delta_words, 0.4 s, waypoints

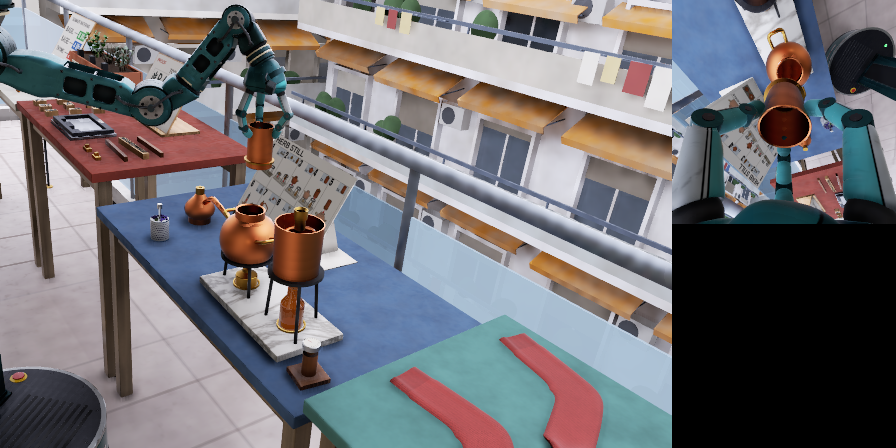R -129 403 1386, -1 100 0, -96 -1 29, 53, tips 0 -34 151, 30 18 152, -30 17 152. Base. Camera 822, 4 41 91, 99 -11 0

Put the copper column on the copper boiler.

R right 2 away 2 ccw 1 close 14t500524490i468482483m532483483 B484500479
